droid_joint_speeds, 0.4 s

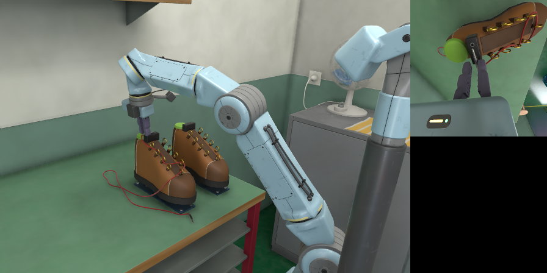R joints -26 31 -18 57 -38 116 -119, 597 129 204, 0 -15 -99, -100 -1 0, 13. Torso joints 340. Base. Camera -193 708 563, 64 -68 -36, -71 -70 5

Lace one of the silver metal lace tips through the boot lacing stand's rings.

[0.10, -0.05, 0.09, 0.07, 0.28, -0.09, 0.03, 0.82, 0.000, 0.000, 0.000, 0.000]
